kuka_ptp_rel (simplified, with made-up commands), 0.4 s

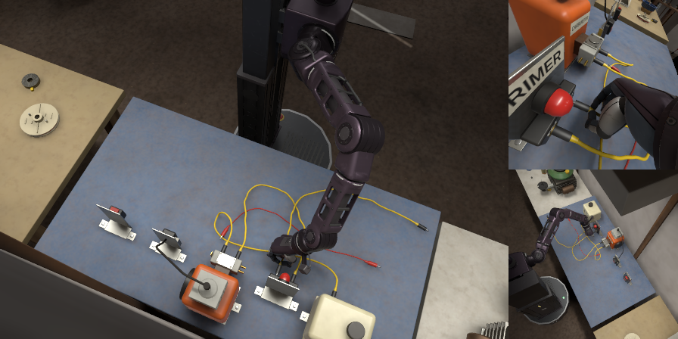R joints 119 43 129 80 -3 37 -47, 204 -646 53, 18 -31 -94, -98 5 -20, 0, tips 14 32 90, 15 47 92, 5 37 55, -8 35 49, -18 34 45. Torso joints 636. Base. Camera 204 -901 1197, -15 39 -91, 92 39 2

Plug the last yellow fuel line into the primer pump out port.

PTP_REL {A1 -0.49, A2 0.72, A3 0.32, A4 -1.65, A5 -0.01, A6 0.87, A7 -0.20}
SET_thumb({thumb_x -0.2, thumb_y 4.3, thumb_z -2.1})
SET_index({index_x 0.3, index_y -2.0, index_z -1.1})
SET_middle({middle_x 0.0, middle_y 1.0, middle_z -2.3})
SET_ring({ring_x 0.1, ring_y 1.2, ring_z -2.1})
SET_little({little_x -0.3, little_y 1.0, little_z -1.1})
